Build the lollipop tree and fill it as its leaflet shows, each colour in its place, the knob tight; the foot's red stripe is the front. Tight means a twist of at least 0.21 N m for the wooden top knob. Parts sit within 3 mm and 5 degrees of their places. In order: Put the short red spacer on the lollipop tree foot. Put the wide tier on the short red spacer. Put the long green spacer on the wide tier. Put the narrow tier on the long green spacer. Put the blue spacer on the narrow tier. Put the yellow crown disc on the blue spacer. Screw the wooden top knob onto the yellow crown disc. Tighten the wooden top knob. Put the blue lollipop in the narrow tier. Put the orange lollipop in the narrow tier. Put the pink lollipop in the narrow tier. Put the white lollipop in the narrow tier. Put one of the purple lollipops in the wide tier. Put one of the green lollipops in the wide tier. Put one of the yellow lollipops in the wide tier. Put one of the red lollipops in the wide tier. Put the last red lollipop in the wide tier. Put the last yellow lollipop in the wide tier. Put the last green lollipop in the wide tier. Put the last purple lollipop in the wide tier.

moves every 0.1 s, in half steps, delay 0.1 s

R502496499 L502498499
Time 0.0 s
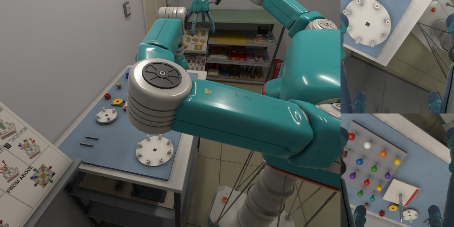C540 R529565485499600500454500411126t500427623i572500623m500572623r428500623e599531495 L499583386500600501546500589126t500573623i573500623m500427623r427500623e492540314

R502496499 L502496499 B500500501
B500500505
B500500512
B500500518
B499501523
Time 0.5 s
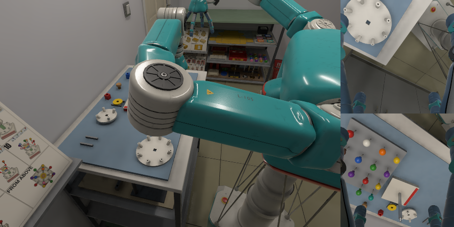C540 R527565484500600500456500410126t500427623i572500623m500572623r428500623e597531496 L499583384500600500544500590126t500573623i573500623m500427623r427500623e493540313

B499502528
B499503534
R499498498 L499498498 B499504538
B500505542
L501498497 B500507547
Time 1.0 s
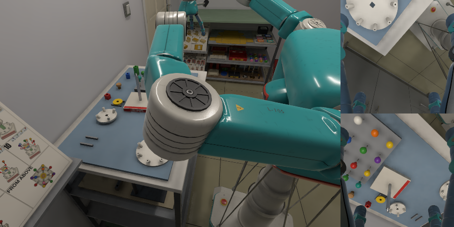C540 R514565474500600500467500406126t500427623i572500623m500572623r428500623e583531494 L498583371500600500533500594126t500573623i573500623m500427623r427500623e500540301

B499508550
R500496498 B498510554
B498512559
B499514564
B499517566
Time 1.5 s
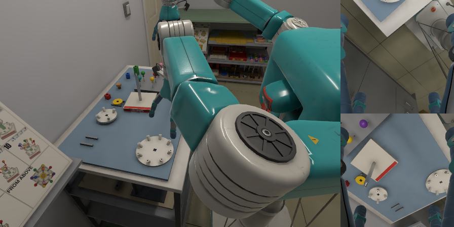C540 R492565451500600500490500401126t500427623i572500623m500572623r428500623e552531487 L501583348500600500510500600126t500573623i573500623m500427623r427500623e520540279

L500498498 B499519567
L502496500 B499521571
B499524575
R500498496 B500526578
B502529584
